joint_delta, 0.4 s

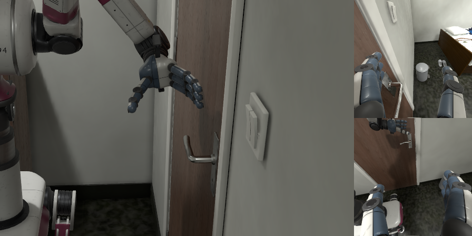R joints 147 64 48 127 -20 -32 32, 442 -93 1170, 14 88 -45, 99 -16 0, 126, tips 0 -75 145, 23 74 147, 0 74 147, -23 74 147. L joints 148 -2 -60 137 -50 85 118, 493 483 1150, 96 5 -27, 1 -98 -17, 126, tips 0 76 145, 23 -74 147, 0 -74 147, -23 -74 147. Torso joints 204. Camera 1606 345 1623, -90 13 -42, 13 99 4

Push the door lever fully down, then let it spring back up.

R498500500500500500498500 L514441647517731317658500t500500500i500500500m500500500r500500500
